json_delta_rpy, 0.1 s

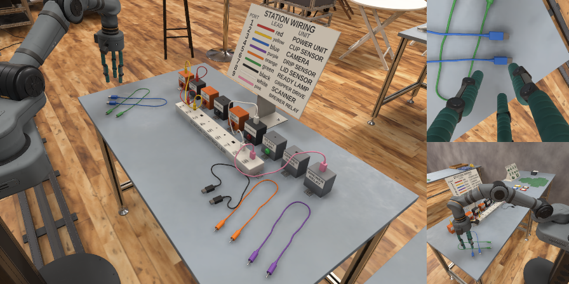R 506 445 100, -10 6 -99, -99 -9 10, 45. Base. Camera 180 -791 694, 45 65 -62, 82 -57 0

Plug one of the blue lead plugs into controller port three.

{"arm": {"position": {"x": -0.9, "y": -1.2, "z": -5.5}, "rotation": {"roll": 0.0, "pitch": 0.0, "yaw": -0.7}}}
